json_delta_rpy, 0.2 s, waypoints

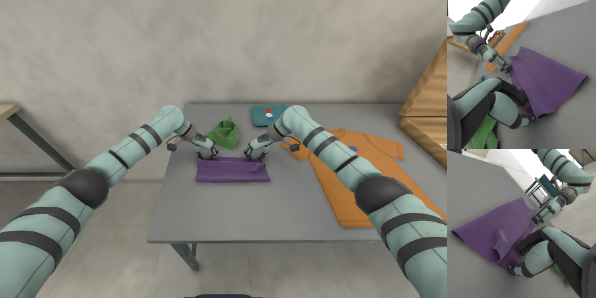R 605 -124 13, 0 0 -100, 1 100 0, 24, tips 13 21 104, 18 58 106, 4 58 105. L 608 66 13, 0 0 -100, -2 100 0, 24, tips 13 -21 104, 18 -58 105, 4 -58 105. Base. Head 0 35. Camera 185 0 506, 69 0 -73, 0 -100 0

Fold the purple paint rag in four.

{"right": {"position": {"x": 0.0, "y": -0.1, "z": -1.4}, "rotation": {"roll": 0.1, "pitch": 0.0, "yaw": 0.0}, "thumb": {"thumb_x": 0.2, "thumb_y": 0.0, "thumb_z": 0.3}, "index": {"index_x": 0.0, "index_y": -0.6, "index_z": -0.8}, "middle": {"middle_x": 0.0, "middle_y": -0.4, "middle_z": -0.4}}, "left": {"position": {"x": 0.0, "y": 0.0, "z": -1.4}, "thumb": {"thumb_x": 0.1, "thumb_y": 0.2, "thumb_z": 0.0}, "index": {"index_x": 0.0, "index_y": -0.3, "index_z": 0.1}, "middle": {"middle_x": 0.0, "middle_y": -0.5, "middle_z": 0.0}}, "base": {"forward": 0.0, "left": 0.1, "turn_left": 0.0}, "head": {"pan": 0.1, "tilt": 0.0}}
